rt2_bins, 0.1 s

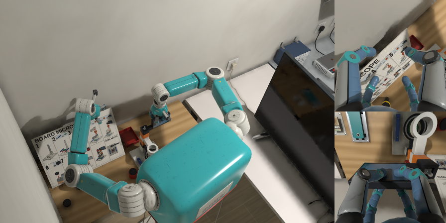R 399 -151 1021, 1 -3 -100, 80 60 -1, 23, tips 0 -18 123, 18 0 123, 0 19 123, -19 0 123. L 574 113 1088, 34 -37 -87, -18 -93 33, 71, tips 0 43 123, 42 0 123, 0 -42 123, -43 0 123. Base. Camera -352 557 2414, 43 -44 -79, -64 -77 8

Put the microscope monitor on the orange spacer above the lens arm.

0 128 128 128 128 128 128 201 128 128 128 130 128 128 128 130 128 127 128 128 128 128 128 128 128 128 110 128 128 128 128 128 128 128 128 128 128 128 128 128 128 128
